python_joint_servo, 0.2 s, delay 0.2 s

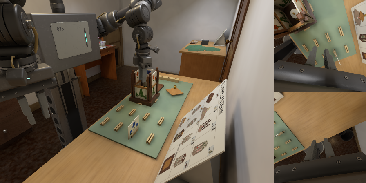R joints 131 47 -127 107 -78 24 -27, 490 -390 1086, 0 0 -100, -18 -98 0, 22. L joints 114 11 -113 102 -68 20 56, 502 92 1020, 0 0 -100, 82 -57 0, 22. Torso joints 745. Base. Camera 866 -509 1312, -49 74 -46, 84 55 -1
right.servo_j([2.293, 0.828, -2.225, 1.861, -1.354, 0.419, -0.470])
right.gripper.move(0.022)
left.servo_j([1.996, 0.196, -1.971, 1.788, -1.180, 0.344, 0.972])
left.gripper.move(0.022)
torso.move(0.745)
base.move(0.000, 0.000, 0.000)

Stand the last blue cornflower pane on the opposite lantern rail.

right.servo_j([2.293, 0.828, -2.225, 1.860, -1.354, 0.419, -0.470])
left.servo_j([1.881, -0.002, -1.979, 1.527, -1.176, 0.324, 1.239])
